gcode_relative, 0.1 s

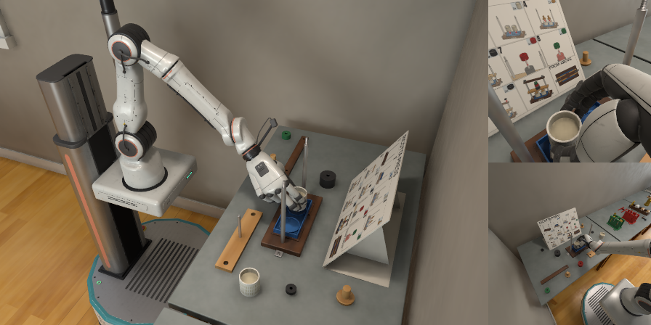R 642 30 92, 48 33 -81, 57 -82 0, 51, tips 22 29 177, 34 101 178, 8 101 178, -14 61 80, -31 60 73. Base. Camera 914 -966 1055, -32 71 -62, 92 38 -4

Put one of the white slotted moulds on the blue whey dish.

G91 G1 X0.1 Y0.4 Z-4.3 A0.0 B0.0 C0.0 S36.2
M100 (thumb) -1.5 0.6 -0.6
